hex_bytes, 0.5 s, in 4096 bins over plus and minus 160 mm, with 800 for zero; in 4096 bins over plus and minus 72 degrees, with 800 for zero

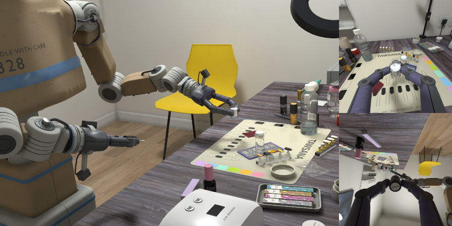R -131 345 872, 63 36 69, -76 8 65, 20, tips 0 -19 146, 0 18 147. L 160 391 1164, 74 34 -58, -62 1 -78, 19, tips 0 18 146, 0 -17 146. Camera 496, -3 31 95, 100 9 0

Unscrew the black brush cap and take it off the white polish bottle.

8F17937CF8836B6E04F698008008008008008006F523A7AD9A8806753F8A800800800800800800
